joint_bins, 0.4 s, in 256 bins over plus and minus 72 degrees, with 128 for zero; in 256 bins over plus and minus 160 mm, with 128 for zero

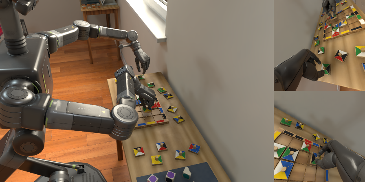R joints 76 9 -85 92 35 -95 94, 512 32 59, 0 0 -100, 97 -25 0, 1, tips 15 36 125, 16 58 126, 7 44 65, -10 41 58, -22 41 53. L joints 85 55 -95 60 127 -59 -69, 569 382 53, 0 0 -100, -50 86 0, 11, tips 15 -28 124, 15 -66 126, 6 -44 74, -10 -40 66, -21 -39 60. Torso joints 255. Base. Camera 275 -806 781, 17 79 -58, 97 -22 -1

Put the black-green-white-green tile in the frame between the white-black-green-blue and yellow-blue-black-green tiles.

128 128 128 128 128 128 128 0 128 128 128 128 128 128 128 128 128 128 128 128 128 128 128 128 128 128 128 128 128 128 29 128 128 128 128 128 128 128 128 128 128 128 128 128 128 128 128 128 128 128
